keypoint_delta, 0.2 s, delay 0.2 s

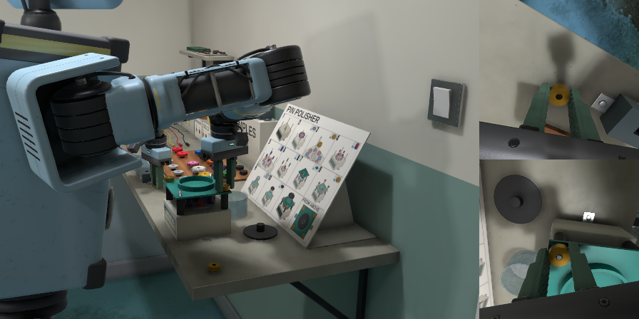R -33 402 1209, 0 100 0, -75 0 -66, 24. L -251 513 1546, 1 100 1, -59 0 81, 23. Base. Camera 529, 0 27 96, 100 -1 0

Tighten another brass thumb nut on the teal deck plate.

R499500500493500524507500476 L500500500503500496496500505
